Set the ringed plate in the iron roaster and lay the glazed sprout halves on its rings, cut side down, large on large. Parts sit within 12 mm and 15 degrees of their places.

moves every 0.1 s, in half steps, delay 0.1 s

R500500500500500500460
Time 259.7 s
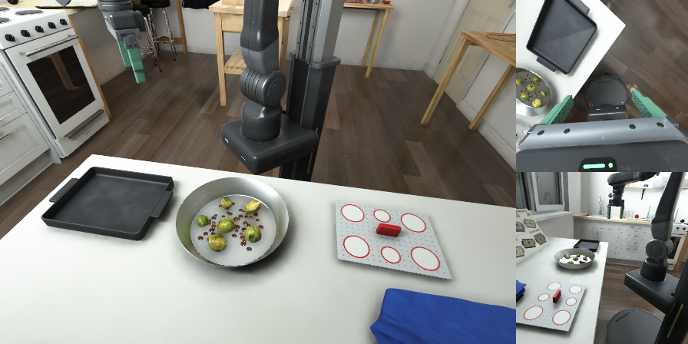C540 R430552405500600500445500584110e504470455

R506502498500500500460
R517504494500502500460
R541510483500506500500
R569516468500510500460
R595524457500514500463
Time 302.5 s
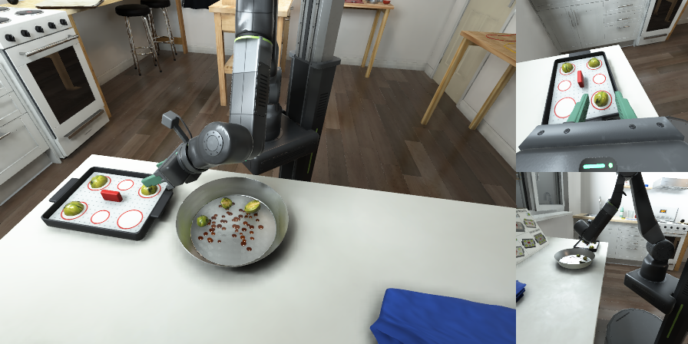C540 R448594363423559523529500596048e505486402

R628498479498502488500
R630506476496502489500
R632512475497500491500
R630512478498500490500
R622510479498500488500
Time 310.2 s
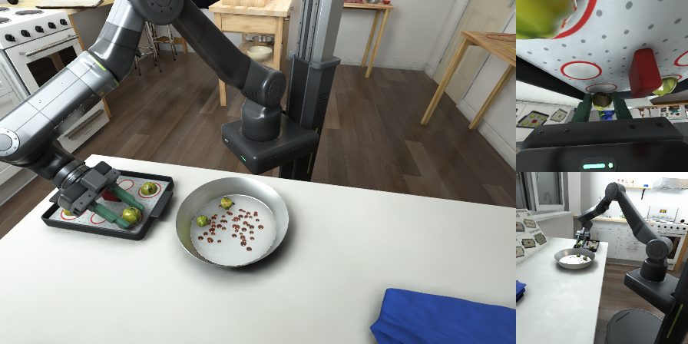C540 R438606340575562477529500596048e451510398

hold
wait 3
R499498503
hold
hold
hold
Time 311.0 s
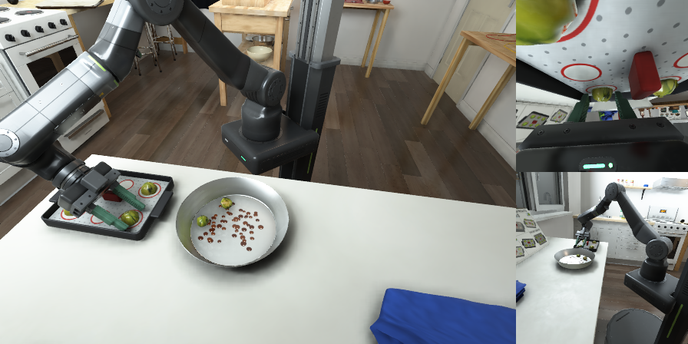C540 R437606340575562477529500596048e451510398

R501494502
R503490501
R503478503501500502500
R510468503501498508500
R523456504504496522500
R542452504506492534490
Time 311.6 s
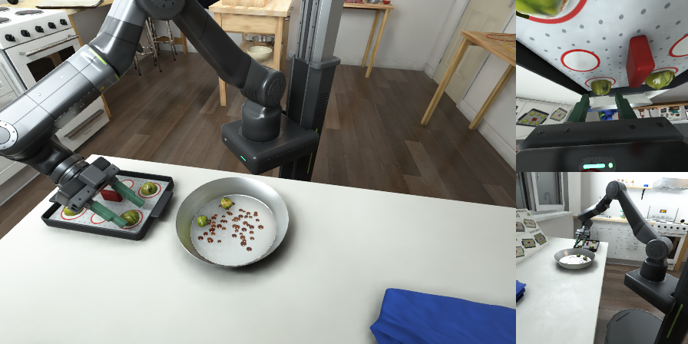C540 R439601340573565478528500596048e456503400

R567464508509490543500
R586482509512488549500
R599500508510488550500
R601510508509488548500
R593512509509490542500
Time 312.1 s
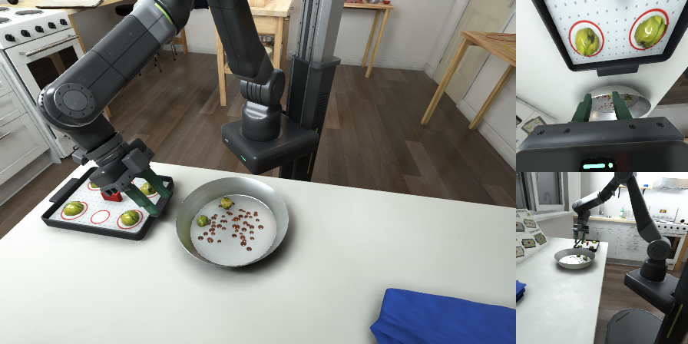C540 R457596342545588490519502598038e479489406

R577508508507492536500
R551506507504494524500
R529502504503496514500
R511500502
hold
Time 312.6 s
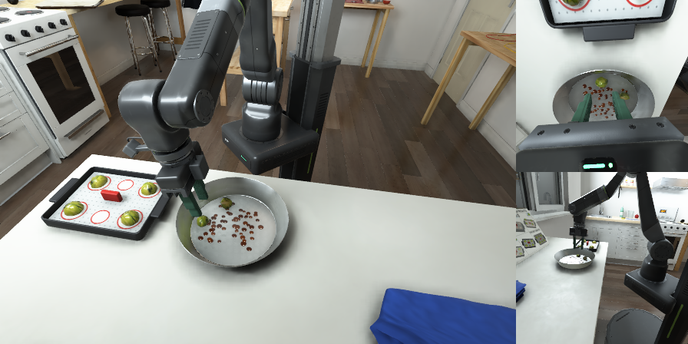C540 R474598343520598498512500599038e495483410

hold
R501504502
R501514502
R501530502
R501540502
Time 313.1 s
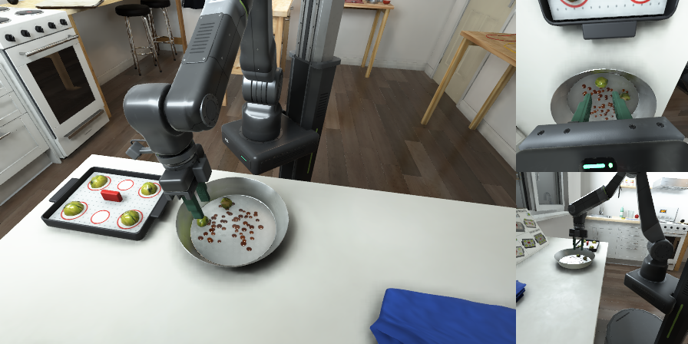C540 R475600343519598498512500599038e495483409

R501544502
R501540502
R501526502
R501514502
hold
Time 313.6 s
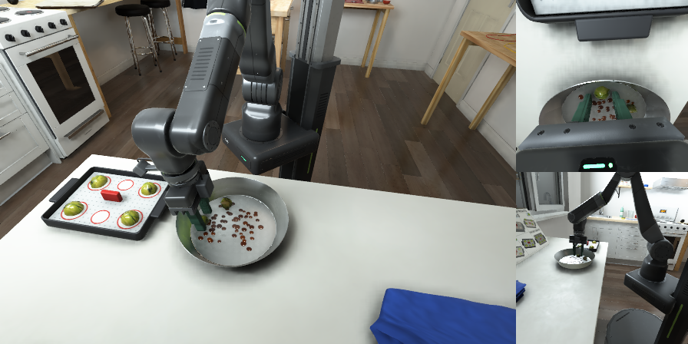C540 R475610342519598498512500599038e494487403

hold
R501498502500500500462
hold
hold
hold
hold
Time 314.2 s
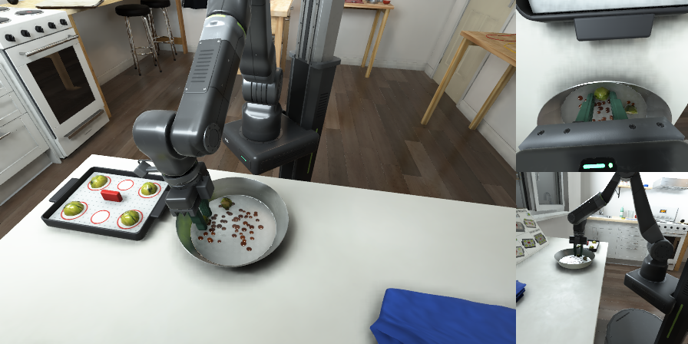C540 R475611342519598498512500599028e494487402

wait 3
R499488503
R497476503498502501500
R494450507498508501500
R484426510500514500500
R464418518500524500500
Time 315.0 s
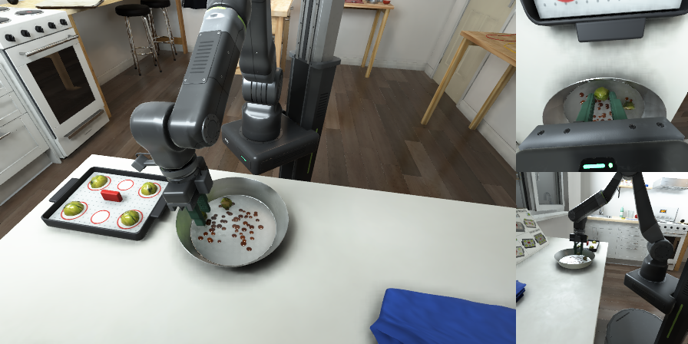C540 R474606343519598497514500599027e495485406

R440428528500534500500
R419454540502536499500
R404482546502536499500
R395510549500536500500
R393524550501534502500
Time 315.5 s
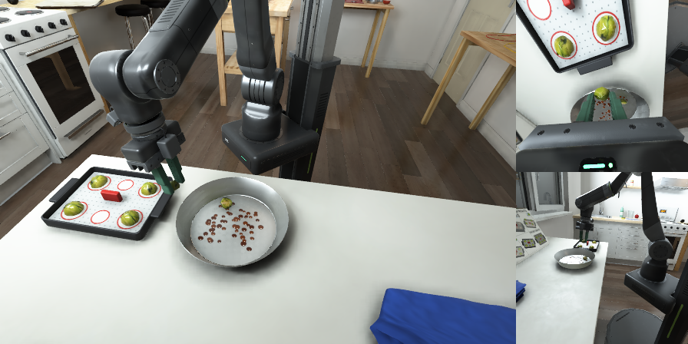C540 R457591351518598492542500591027e490480418

R393532552501532502500
R397534550501530502500
R406528545501528502500
R418522538501526502500
R444514527501518502500
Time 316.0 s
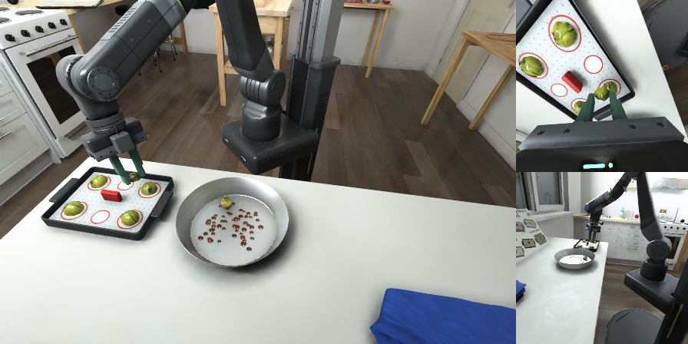C540 R429599364515598488566499575027e477483418

R470506517500510500500
R490500508
hold
hold
hold
R502506499
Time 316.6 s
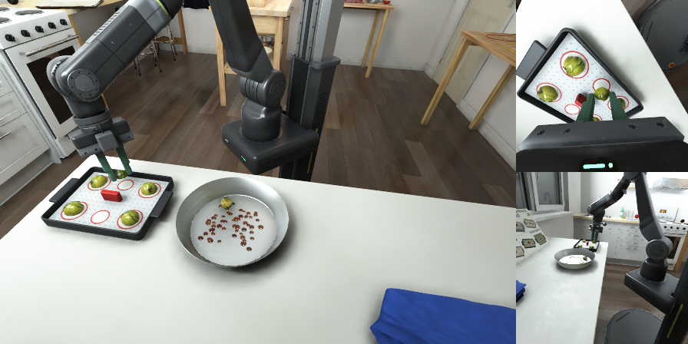C540 R421601368514598486573499568027e472485418

R502514499
R504524499
R504530499
R504524499
R503514501499500503511
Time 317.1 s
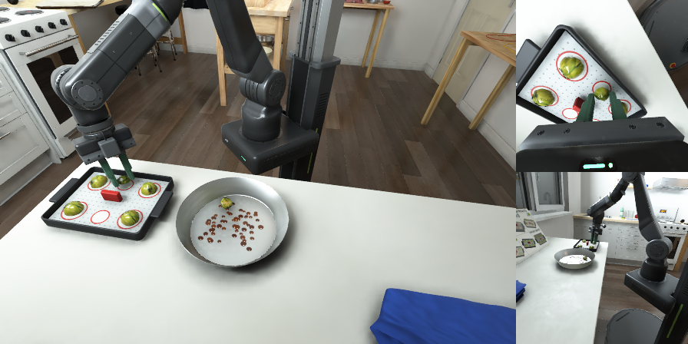C540 R421606367514598487573499568027e470487415

hold
hold
R500498500
hold
hold
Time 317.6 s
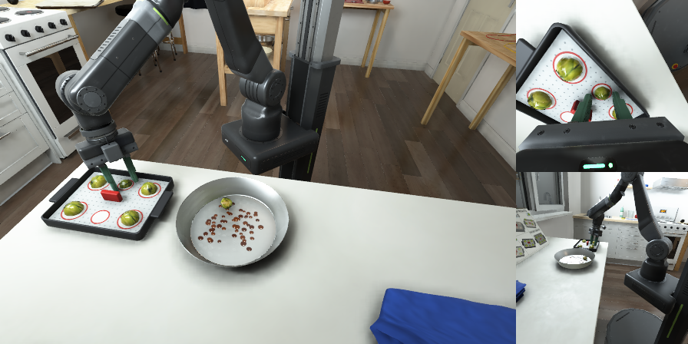C540 R422608367513598486573500568038e470487415

hold
R501496502
R503490501499500498500
R506474500499498496500
R516460498496496495500
R541450496491490488500
R571448489487484481500
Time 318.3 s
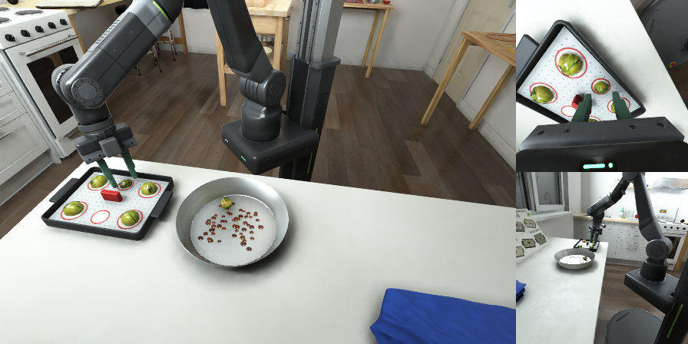C540 R423603366515598485572500569038e472485417

R598460483484482480500
R618478480484482478500
R630494478484482478500
R632504477485482478500
R632508477486482480500
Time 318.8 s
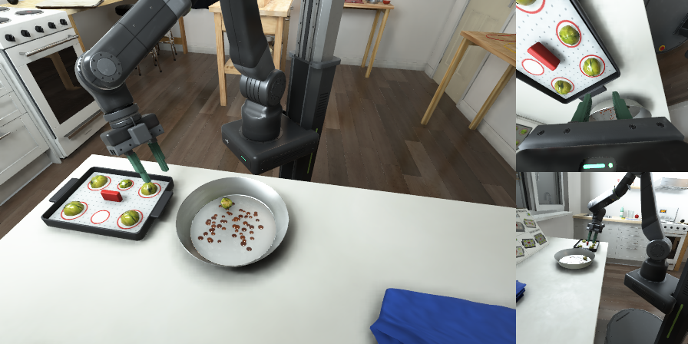C540 R449595362534591476560498580038e481480423

R630510478486484480500
R620508479487486481500
R605504483487486483500
R573500490491490486500
R541500496495494491500
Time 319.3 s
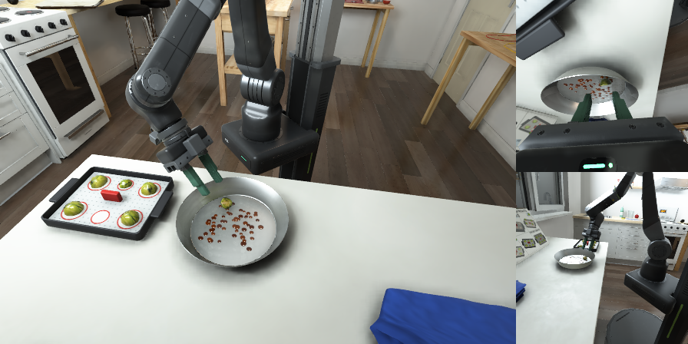C540 R481597355552581472548499588038e489479421

R516500498
hold
hold
hold
R501506502
R501514502
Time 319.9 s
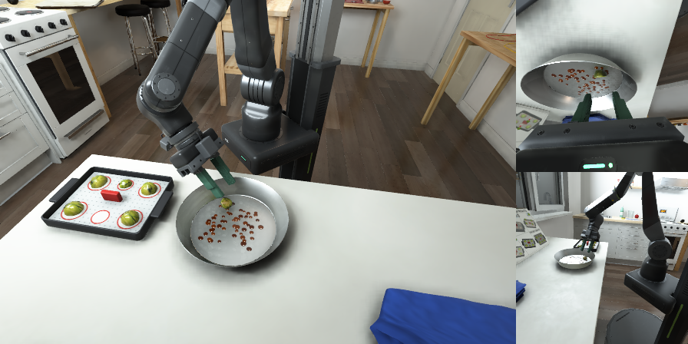C540 R487597354556578472545500589038e489479420

R501528502
R501540502
R501544502
R498540501
R499528503
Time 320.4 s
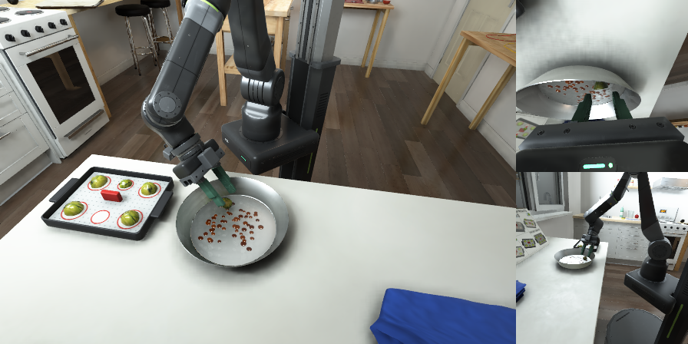C540 R487606354556578472545500589038e486483412

R501514502
R501504502
hold
hold
R501498502500500500462
hold
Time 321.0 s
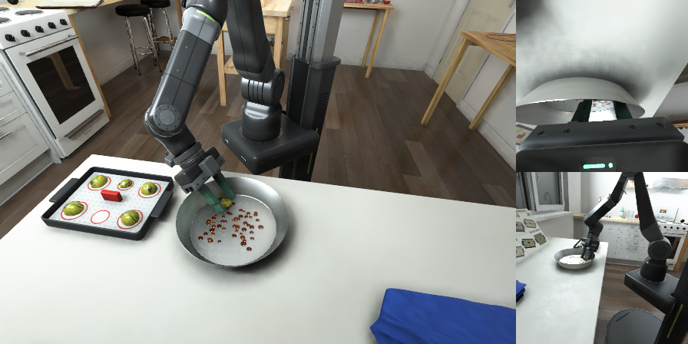C540 R487610354556578472545500589038e485484411

hold
hold
hold
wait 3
R498490501
R496478501501500504500
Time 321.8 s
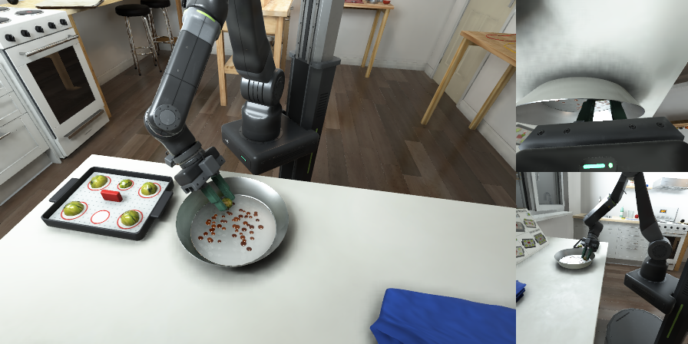C540 R487609354556578472545500589026e485484411

R490460502506500517500
R481446501512500527500
R463444497521500541500
R440454494527500552500
R419470489528500558500
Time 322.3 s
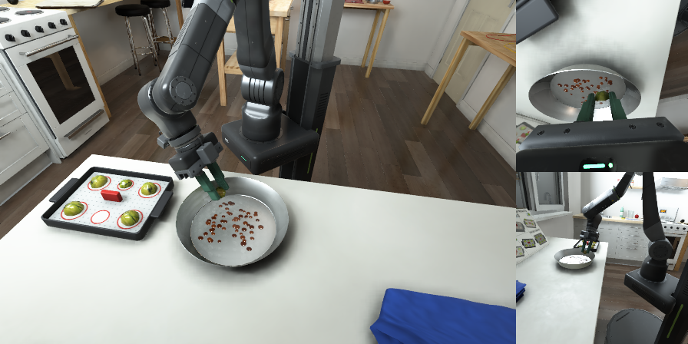C540 R482599354541589480545499589026e493479420

R402484487528500560500
R388498484529500562500
R379506483529500562500
R372514483531500561500
R370516484531500561500
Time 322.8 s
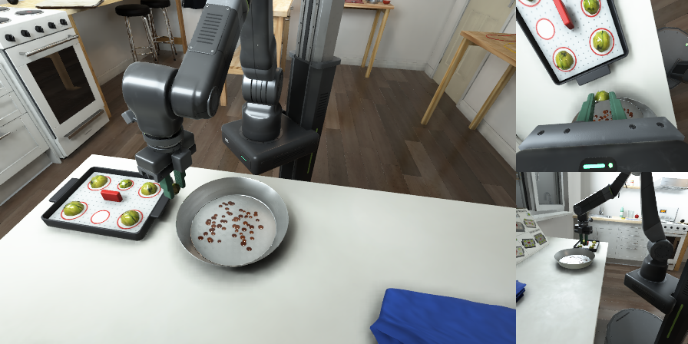C540 R456595350489599506545500589026e496481413

R370518484529500562500
R373516485528498560500
R387512488527498556500
R405506490524498549500
R436502494517500534500
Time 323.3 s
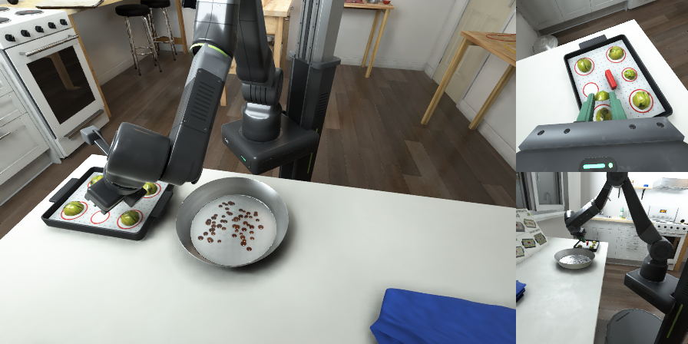C540 R423599346442575530546500589026e488496391

R463502499509500518500
R486500503503498508500
hold
R501498502501500502500
hold
